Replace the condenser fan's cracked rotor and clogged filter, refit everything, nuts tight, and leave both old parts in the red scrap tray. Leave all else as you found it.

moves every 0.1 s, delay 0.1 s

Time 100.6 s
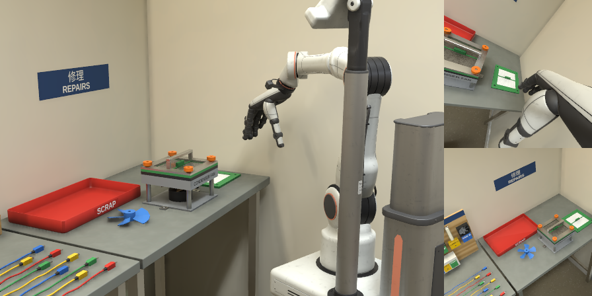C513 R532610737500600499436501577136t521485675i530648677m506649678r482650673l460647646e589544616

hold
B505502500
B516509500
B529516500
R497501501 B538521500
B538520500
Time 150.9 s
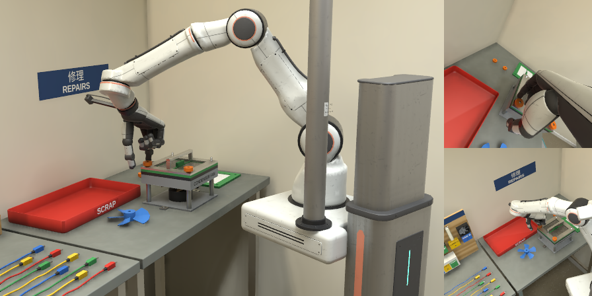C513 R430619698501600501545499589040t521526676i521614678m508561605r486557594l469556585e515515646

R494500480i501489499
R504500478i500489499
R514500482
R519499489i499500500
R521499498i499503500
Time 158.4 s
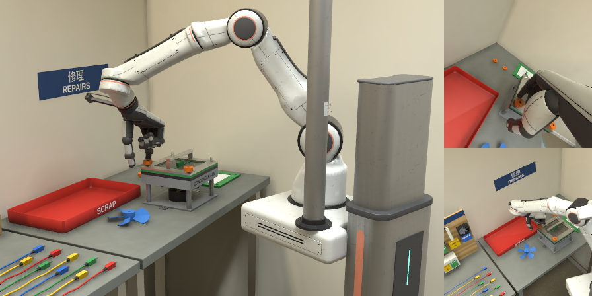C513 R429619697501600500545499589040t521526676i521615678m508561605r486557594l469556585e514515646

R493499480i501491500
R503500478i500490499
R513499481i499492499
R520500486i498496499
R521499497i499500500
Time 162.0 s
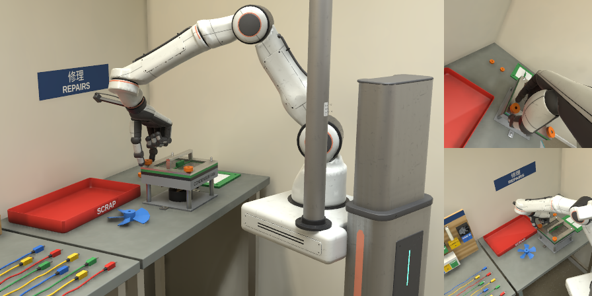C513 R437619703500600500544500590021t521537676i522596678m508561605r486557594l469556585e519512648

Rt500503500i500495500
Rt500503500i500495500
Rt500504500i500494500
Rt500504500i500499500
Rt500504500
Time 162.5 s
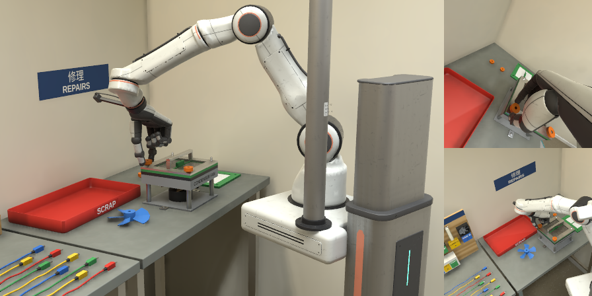C513 R437619703500600500544500590014t522541676i522591679m508561605r486557594l469556585e519512648

Rt500503500i501500499
Rt500499500i501498499
Rt500507498i501489497m500500498r500500498l501500499
Rt501517495i502480494m501500495r500500496l501500496
R502499500500499500500t502524492i503474491r500500496
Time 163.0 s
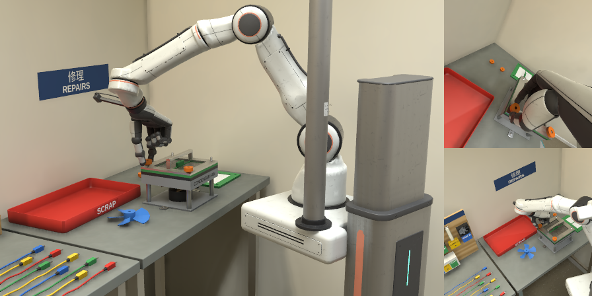C513 R437619703500600500544500590010t521544676i523589678m508562604r486557593l470556584e519512648

R501499499500492500500i503476492m500500495r500500496l501501496
R501498499500485500500m500500495r500500496l501501496
R502497499500482500500r500500496
R502495500500482500500i504476492m500500496r500501496l500501497
R501493500500483501500m500500496r500501496l500501497
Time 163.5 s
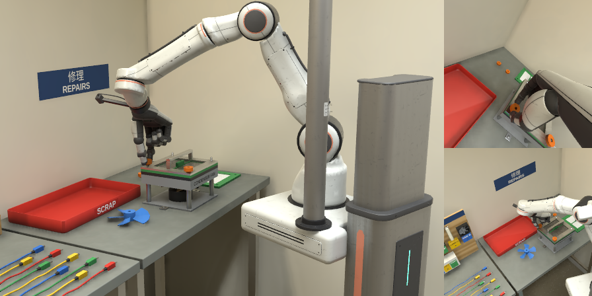C513 R437619703501600500527500596008t521546676i522588678m509562597r486557587l470557578e523509647

R501491500500484501500
R500486502500488501500m500500496r499501496l500501497
R497483505500491501500
R491491514500492500500m500501497r499502498l500501498
R484504523500491500500
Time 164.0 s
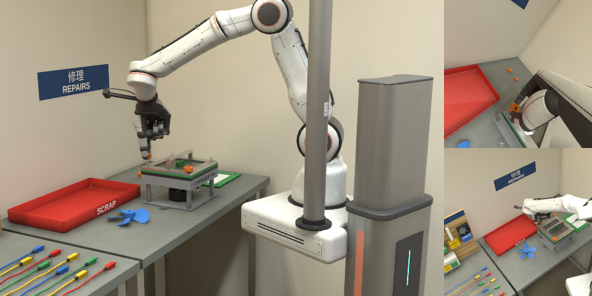C513 R435612704500600500500500600008t521545676i522588678m510562591r486558581l469559573e531506646

R478517531500488501500m500502498r500502499
R475523535501485501500
R473527537501484501500
R472528537501483501500
R473528536501484502500
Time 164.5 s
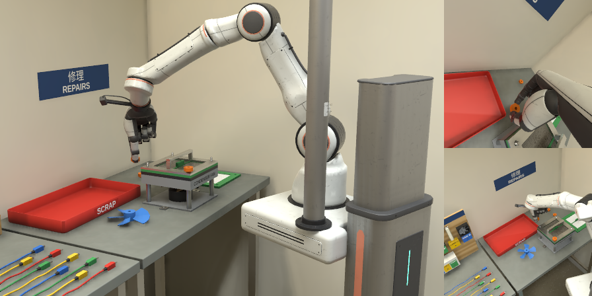C513 R421624722502600500474501597009t521545676i522588678m510564589r486560580l469559573e518514656

R474528536501484502500
R474529536501484502500
R475530535501484503500
R479530529501485503500
R485529522501488502500
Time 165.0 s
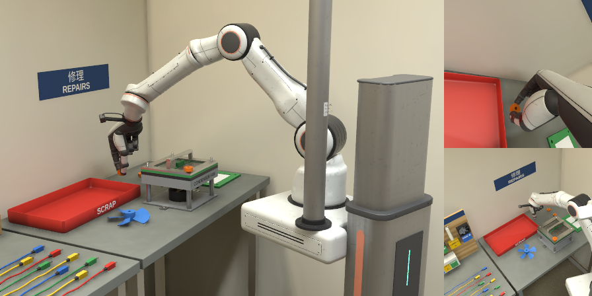C513 R406641740502600500446501584009t521545676i522588678m510564589r486560580l469559573e507529670

R492523513501492502500
R498516505501494502500
R500510501501496502500
R501508500500498502500
R501504499500499501500
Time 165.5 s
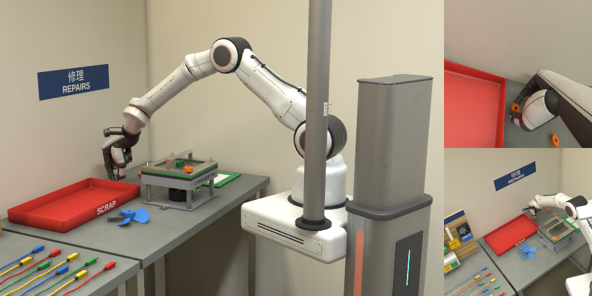C513 R403651745501600500435500576009t521545676i522588678m510564589r486560580l469559573e504535675

hold
hold
R502505500t502516495r499501499
Rt502517495
hold
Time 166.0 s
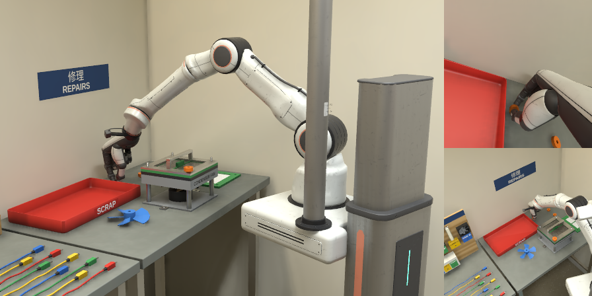C513 R403651745500600501435500576000t521551674i523581676m510564589r486560580l469559573e504534675

Rt502516495i502485495
R502502499t501507498i501493498
R502500499t500499500i500500499
R502499500i500501500
Rt500498500i500501500
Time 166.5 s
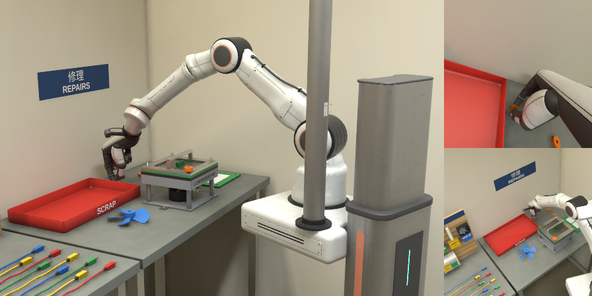C513 R403651745500600500435500576001t521550675i523582676m510564589r485561580l469559573e504534675

Rt500498500i500502500
R502499499t500496500i500503500
R502498499t500486501i499514501m500497505r501497504l501497504
R501497500t500479502i498520502m500496508r501497509l500498504
R502489499500502500500i499519501m499500508r500500507l501497508
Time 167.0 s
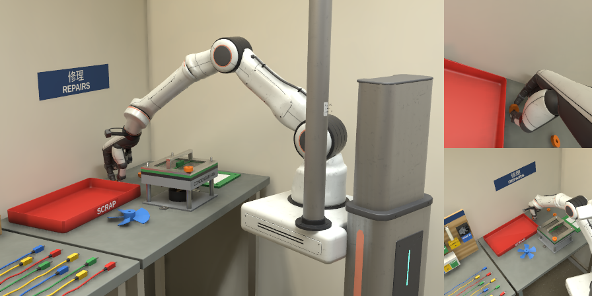C513 R403651745500600500435500576015t521541675i522591677m510562592r486559582l469557575e505534674

R505479496500505500500m499500509r500499504
R512470489500509501500t500496500m499501509r500500503l500500504
R520467482500512500500r500500503l500500503
R526466476500514499500r500500503
R529468473500515499500r500500503l501500502
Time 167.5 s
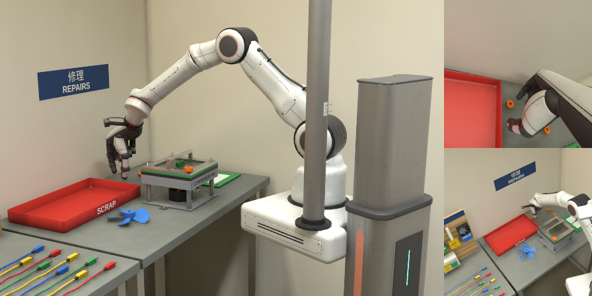C513 R407639741499600501445499583036t521526676i522607678m508562604r486558590l469556582e510526669

R531471471499516499500l501500502
R531471471499516499500r500499502
R531471471499516498500r500499502
R532472471499516498500
R534474469499516498500
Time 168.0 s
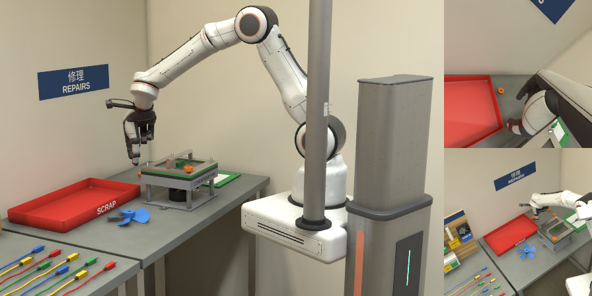C513 R425621724499600501475499597037t521526676i522607678m508562605r486557594l470556585e526509653

R535479468499516498500
R535484467499516498500
R536488466498515498500
R538490465498516499500
R538492465499516499500
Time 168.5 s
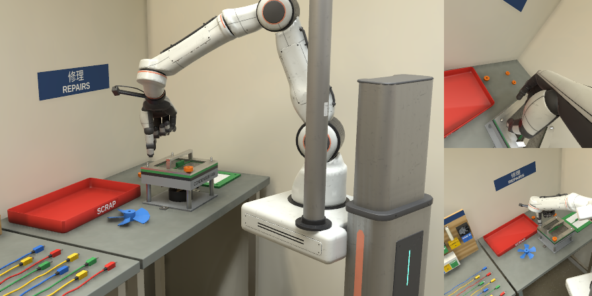C513 R444611707499600501504499600037t521526676i522607678m508562605r486557594l470556585e540503644

R538493464499516498500
R538495464498516498500
R537498466498515498500
R534502468498514498500
R526510476498512498500
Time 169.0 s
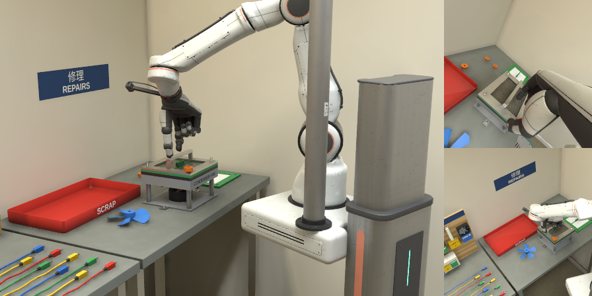C513 R463609688499600501533499594037t521526676i522607678m508562605r486557594l470556585e552500639

R517518485498510498500
R509520493499506498500
R503517498499502499500
R501513500
R501511500
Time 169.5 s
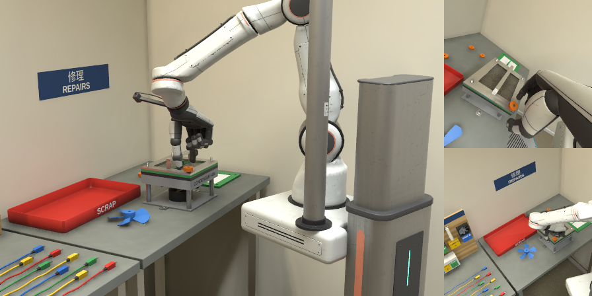C513 R470617683500600501544499590037t521526676i522607678m508562605r486557594l470556585e548500639

R500507498
R498502494
R492499495
R485499498i500498500
R482499495i500494500
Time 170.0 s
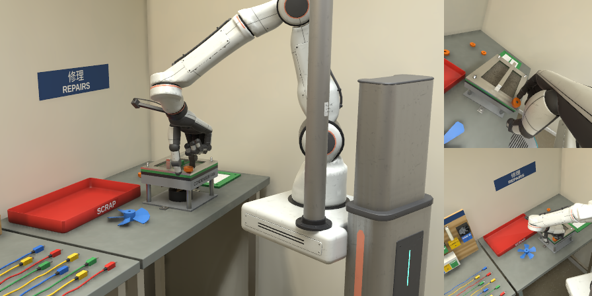C513 R467620681500600501544499590040t521526676i521613678m508562605r486557594l470556585e544501639

R483499488i500492500
R491500482i500490500
R501500478i500488500
R512501480i499491499
R519500486
